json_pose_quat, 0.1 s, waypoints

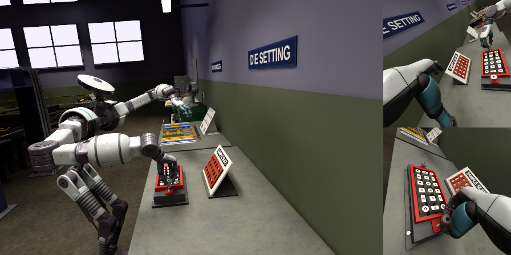R 700 -433 984, 1 0 -100, 46 89 1, 23, tips 22 36 153, 34 80 154, 9 79 155. L 656 149 1186, 15 -13 -98, -75 63 -19, 119, tips 21 37 138, 30 -152 138, 5 -152 139. Base. Camera 1044 -1515 1497, -18 96 -22, 98 17 -8
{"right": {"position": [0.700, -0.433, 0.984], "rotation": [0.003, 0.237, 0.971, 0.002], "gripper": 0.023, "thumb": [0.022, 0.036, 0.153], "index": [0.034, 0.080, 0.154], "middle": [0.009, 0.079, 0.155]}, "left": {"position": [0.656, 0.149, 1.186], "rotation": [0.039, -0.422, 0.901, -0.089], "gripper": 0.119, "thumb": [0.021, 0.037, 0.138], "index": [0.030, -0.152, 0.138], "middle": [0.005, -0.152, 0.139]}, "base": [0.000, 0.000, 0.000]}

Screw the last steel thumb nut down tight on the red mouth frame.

{"right": {"position": [0.696, -0.433, 0.982], "gripper": 0.009, "thumb": [0.023, 0.051, 0.149], "index": [0.033, 0.073, 0.152], "middle": [0.009, 0.070, 0.151]}, "left": {"position": [0.657, 0.149, 1.187], "rotation": [0.039, -0.423, 0.901, -0.089]}, "base": [0.000, 0.001, 0.000]}
